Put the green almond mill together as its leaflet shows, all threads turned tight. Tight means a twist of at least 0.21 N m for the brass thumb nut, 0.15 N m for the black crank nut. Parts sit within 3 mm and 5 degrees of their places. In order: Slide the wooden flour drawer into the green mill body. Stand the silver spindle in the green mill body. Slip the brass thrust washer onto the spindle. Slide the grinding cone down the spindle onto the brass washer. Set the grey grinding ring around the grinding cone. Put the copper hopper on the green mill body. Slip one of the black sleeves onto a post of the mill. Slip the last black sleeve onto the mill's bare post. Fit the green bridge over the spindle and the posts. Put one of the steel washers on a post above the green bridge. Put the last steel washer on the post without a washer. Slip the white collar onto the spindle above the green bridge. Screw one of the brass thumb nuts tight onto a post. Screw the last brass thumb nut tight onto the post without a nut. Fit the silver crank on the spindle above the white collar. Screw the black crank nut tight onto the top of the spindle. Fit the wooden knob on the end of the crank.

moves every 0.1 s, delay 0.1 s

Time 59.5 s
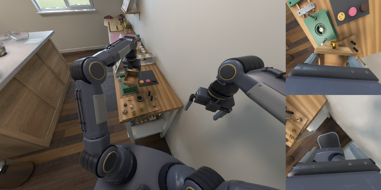C550 R564596303500600499590499457110e581535226 L481613393500600500599500483088e451551321

L470498504500461500500
L469498504500461500500
L468499504500461500500
L468499504500461501500
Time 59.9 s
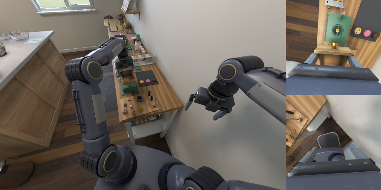C550 R564596303500600499590499457110e581535226 L468612396500600500591500541088e449550320

L467499505500460501500
L466499505500460500500e491505504
L464502505500460500500
L463505505500460500500
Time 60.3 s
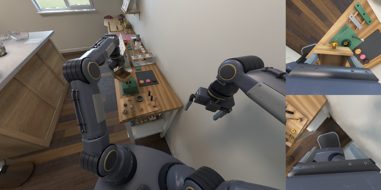C550 R564596303500600499590499457110e581535226 L457612398500600500561500580088e446551321

L463512505500463500500
L463519506501466500500
L467524505501472501500
L473527503500477501500
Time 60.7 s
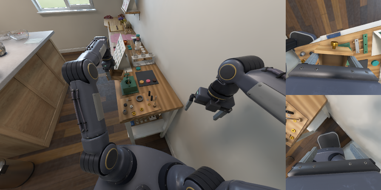C550 R564596303500600499590499457110e581535226 L439618402500600500503500600088e443554323

L481532502500485500500
L487539501500490500500
L493545500500495500500
L497549500
